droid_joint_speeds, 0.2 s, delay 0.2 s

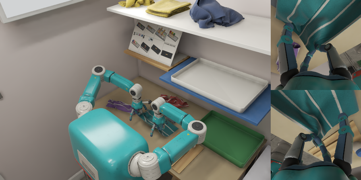R joints 91 29 -71 101 -90 92 0, 403 -17 71, 0 0 -100, 0 -100 0, 0, tips 0 -6 122, 75 0 122, 0 4 119, -75 0 122. L joints 99 62 -88 119 -82 76 -14, 407 187 74, 0 0 -100, 0 -100 0, 0, tips 0 3 120, 75 0 122, 0 -9 120, -75 0 122. Torso joints 305. Base. Camera -340 -722 1153, 51 62 -59, 73 -68 -8

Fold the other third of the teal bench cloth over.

[0.06, -0.05, 0.02, -0.37, 0.03, 0.03, -0.31, 1.00, 0.000, 0.000, 0.000, 0.000, 0.000, 0.000, 0.000, 0.000, 0.000, 0.000, 0.000, 0.000, 0.01, -0.10, 0.05, -0.38, 0.08, 0.10, -0.27, 1.00, 0.000, 0.000, 0.000, 0.000, 0.000, 0.000, 0.000, 0.000, 0.000, 0.000, 0.000, 0.000, 0.000, 0.000, 0.000, 0.00]
